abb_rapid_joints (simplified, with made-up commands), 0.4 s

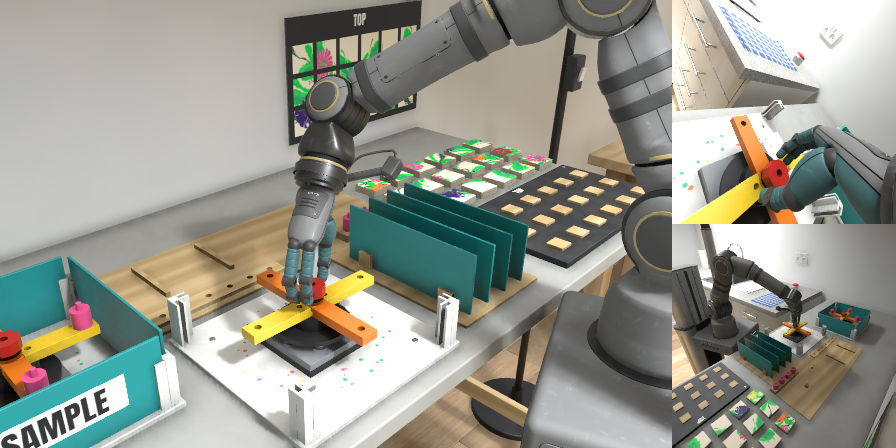R joints 23 23 32 103 30 57 -102, 443 134 82, 0 0 -100, -3 100 0, 41, tips 13 12 105, 20 65 106, 6 66 106. Torso joints 525. Base. Camera 133 714 478, 39 -81 -43, -90 -43 0
MoveAbsJ [22.7,22.8,31.5,103.3,30.1,57.5,-102.0], v10, fine, tool0;
g_MoveTo 40.7;
Set_thumb [12.9,12.5,104.7];
Set_index [19.8,65.5,105.7];
Set_middle [5.7,66.1,105.6];
Set_torso [524.9];
Set_base [0.0,0.0,0.0];

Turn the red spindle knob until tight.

MoveAbsJ [11.8,43.8,35.5,74.2,3.8,93.1,-130.0], v300, fine, tool0;
g_MoveTo 29.5;
Set_thumb [12.9,17.5,104.7];
Set_index [19.8,59.5,105.7];
Set_middle [5.7,60.1,105.6];
Set_base [0.0,-0.1,0.0];
